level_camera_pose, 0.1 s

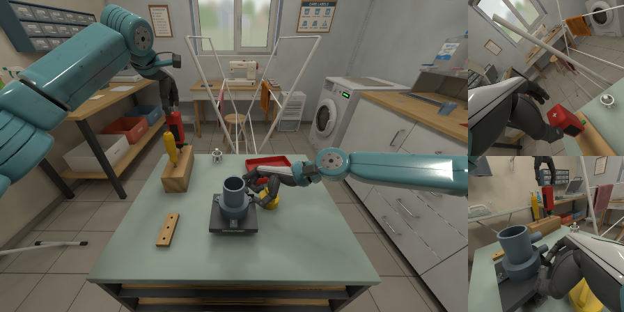R 40 356 306, -62 67 -40, -55 -1 84, 10, tips 17 29 107, 18 65 108, 6 43 73. L -201 178 526, -1 100 5, 6 5 -100, 64, tips 15 -7 125, 24 -87 126, 6 -86 126. Base. Head 0 35. Camera 1284, 0 57 82, 100 0 0
R510589326438567460445499584010t500500500i500500500m500500500 L450544381499600505506505400064t500500500i500500500m500500500 B500500500 E500500

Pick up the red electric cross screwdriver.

R510588327438567460445499584010m500500501
